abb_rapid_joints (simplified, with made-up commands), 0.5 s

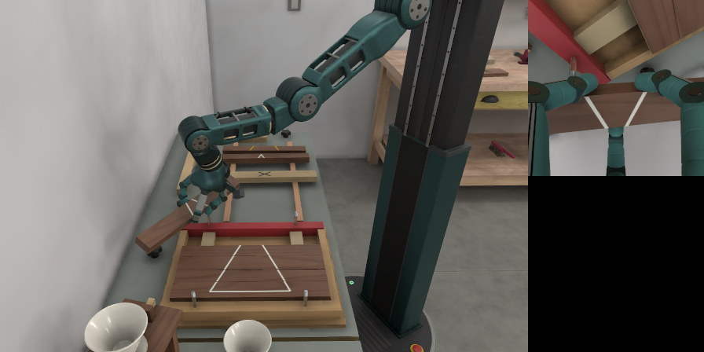R joints 2 50 40 -11 -111 -1, 626 -68 125, 30 -18 -94, 95 3 30, 51, tips 0 -31 151, 27 16 151, -35 20 153. Torso joints 811. Base. Camera 867 758 739, -40 -76 -52, -88 47 -1
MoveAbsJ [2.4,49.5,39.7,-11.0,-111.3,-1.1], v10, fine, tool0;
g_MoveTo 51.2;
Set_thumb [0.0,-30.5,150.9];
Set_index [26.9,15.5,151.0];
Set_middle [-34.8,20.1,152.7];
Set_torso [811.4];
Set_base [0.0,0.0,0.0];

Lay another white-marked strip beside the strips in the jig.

MoveAbsJ [3.7,49.5,40.4,16.3,-112.1,38.3], v300, fine, tool0;
g_MoveTo 36.5;
Set_thumb [0.0,-21.5,147.9];
Set_index [10.9,13.5,146.0];
Set_middle [-12.3,7.0,145.1];
Set_base [-0.2,0.0,0.0];
